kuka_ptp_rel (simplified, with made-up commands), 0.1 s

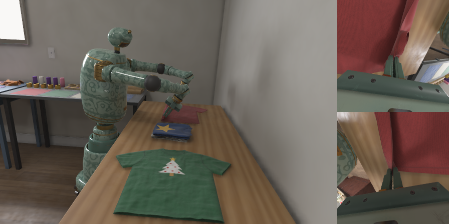R joints 96 20 -102 77 152 -114 4, 459 -103 43, -53 1 -85, 85 -2 -53, 5. L joints 96 31 -91 73 153 -131 1, 513 208 83, -45 -1 -89, -89 0 45, 3. Torso joints 250. Base. Camera 547 -1476 501, -5 95 -30, 100 7 5

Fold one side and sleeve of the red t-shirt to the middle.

R: PTP_REL {A1 -0.41, A2 -1.13, A3 -0.44, A4 -2.63, A5 1.93, A6 -1.66, A7 -0.45}
R: GRIP(6.6)
L: PTP_REL {A1 -0.78, A2 -2.18, A3 -0.44, A4 -4.76, A5 0.94, A6 -1.45, A7 -1.56}
L: GRIP(2.6)
